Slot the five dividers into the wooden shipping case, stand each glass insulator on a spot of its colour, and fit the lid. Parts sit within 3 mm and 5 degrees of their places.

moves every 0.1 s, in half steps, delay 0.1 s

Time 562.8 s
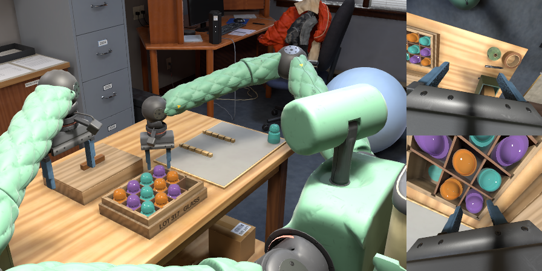C525 R464697604500600501401500489056e583617640 L422641492500600500440500420110e418616370

R558458540e558500511
R578472553e577514516
R590484564e591522517
R594494566e593526513
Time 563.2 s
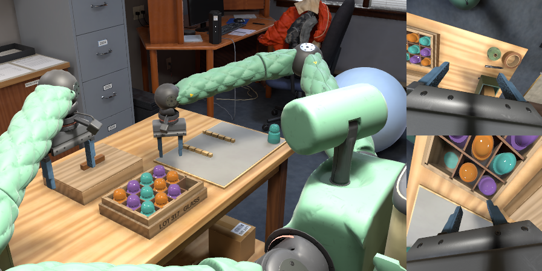C525 R476691612500600501401500489056e595617642 L422641492500600500440500420110e418616370

R594496566e594530512
R590498564e588532509
R590496564e590534505
R592498565e589538503
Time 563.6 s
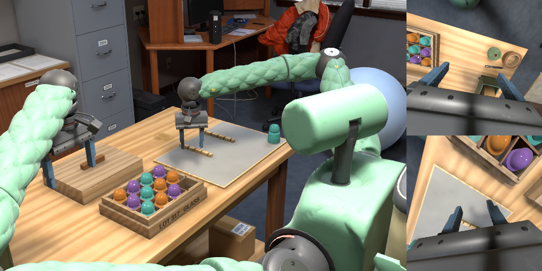C525 R494691626500600500401500489056e617622644 L422641493500600500440500420110e418616370

R593498563e587540499
R593498563e582538494
R592496565e582542492
R590496564e578544490
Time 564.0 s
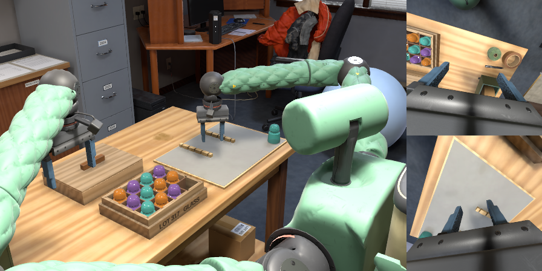C525 R513691639500600500401500489056e638631644 L422641493500600500440500420110e418616370

R590496562e573542487
R590496562e569544485
R592496565e569546482
R591496563e562544481
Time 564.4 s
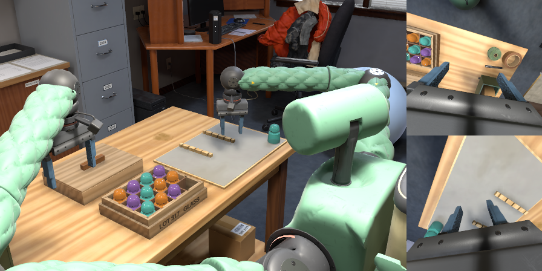C525 R532691653500600500401500489056e656641640 L422641493500600500440500420110e418616370

R591498563e559542479
R590496562
R588496561
R590496562
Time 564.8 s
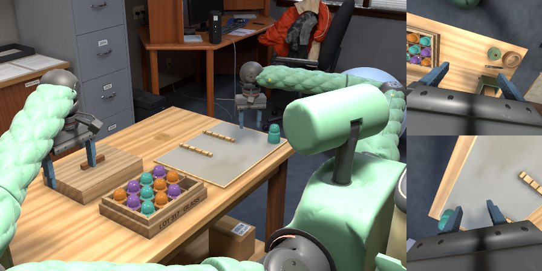C525 R550691666500600500401500489056e671651635 L423641493500600500440500420110e418617370

R590498562
R588500561
R578502553
R561504542
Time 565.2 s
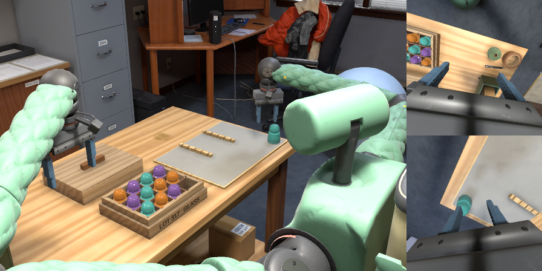C525 R569691679500600500401500489056e681661630 L423641493500600500440500420110e418617370

R543506530
R524510515
R511506506
R504500500
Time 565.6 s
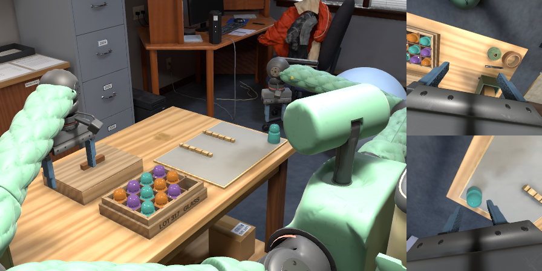C525 R577694685500600500401500489056e686666627 L422641493500600500440500420110e418617370

hold
hold
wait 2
R498496495
R498494492
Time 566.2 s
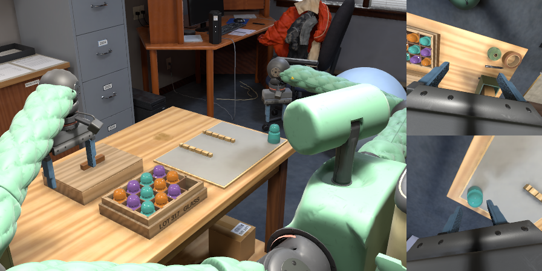C525 R577694685500600501401500489056e686666627 L422641493500600500440500420110e418617370

hold
hold
hold
R501508498
R499520497
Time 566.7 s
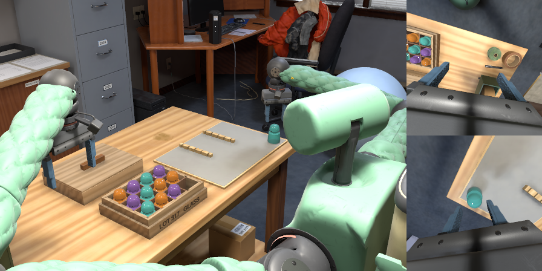C525 R576694684500600501401500489056e686666627 L422641493500600500440500420110e418617370

R499532497
R499534497
R501526498
R501516498500500500460
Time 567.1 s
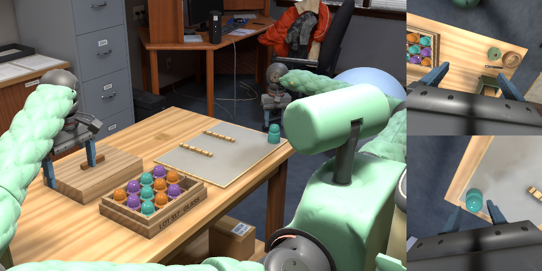C525 R576701684500600500401500489056e687667626 L422641493500600500440500420110e418617370

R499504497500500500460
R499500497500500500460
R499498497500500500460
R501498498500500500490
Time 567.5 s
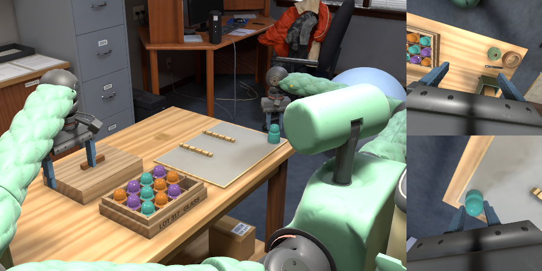C525 R576702685500600500401500489040e687667626 L422641493500600500440500420110e418617370

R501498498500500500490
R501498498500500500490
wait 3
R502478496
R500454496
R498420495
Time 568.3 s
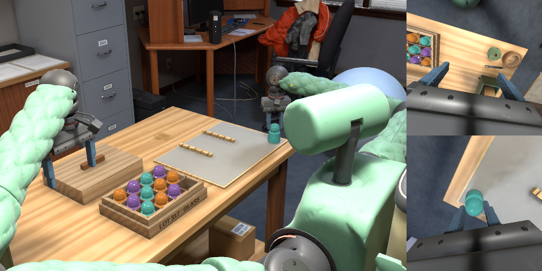C525 R576699685500600500401500489041e686666626 L422641493500600500440500420110e418617370

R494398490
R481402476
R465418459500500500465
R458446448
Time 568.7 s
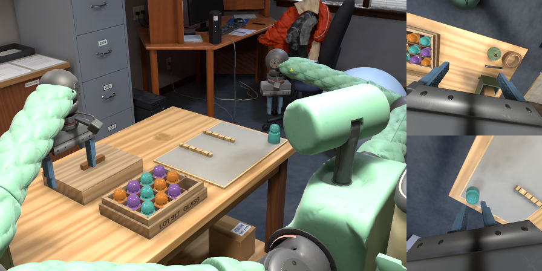C525 R574682682500600500401500489030e684663628 L422641493500600500440500420110e418617370

R471474464
hold
hold
R511504506500500500540
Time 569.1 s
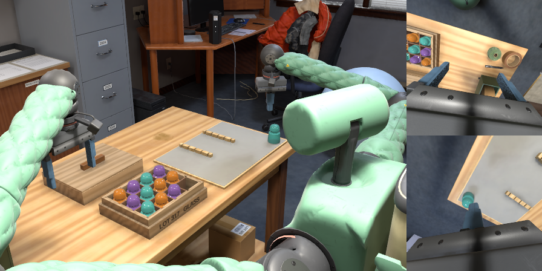C525 R569678676500600500401500489000e681660630 L422641493500600500440500420110e418617370

R517516516500500500540
R526532528500500500540
R532544533500500500529
R530550529
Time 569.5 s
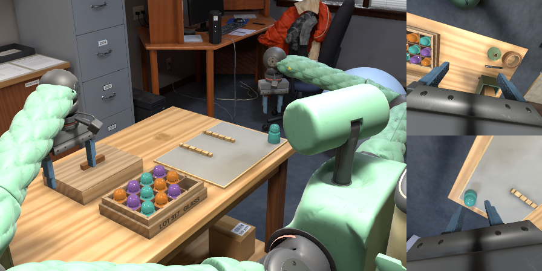C525 R573683681500600500401500489055e682661629 L422641493500600500440500420110e418617370

R523550521
R511538508502498501500
R504524500
R499510497
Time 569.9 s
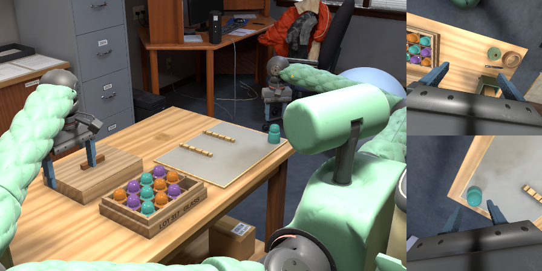C525 R576693685500600500401500489056e685665627 L422641493500600500440500420110e418617370

hold
hold
hold
hold
R502508496
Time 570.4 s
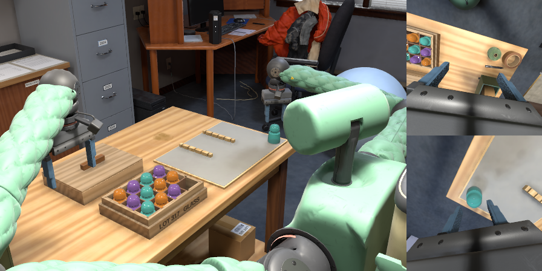C525 R576694685500600500401500489056e686665627 L422641493500600500440500420110e418617370

R502520496
R499530497
R499532497
R501524498
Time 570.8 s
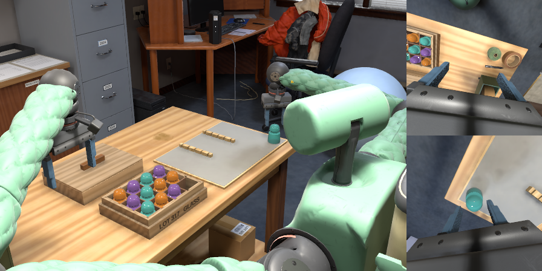C525 R576700685500600500401500489056e687666626 L422641493500600500440500420110e418617370

R501514498500500500460
R499506497500500500460
R500502496500500500460
R502498496500500500460
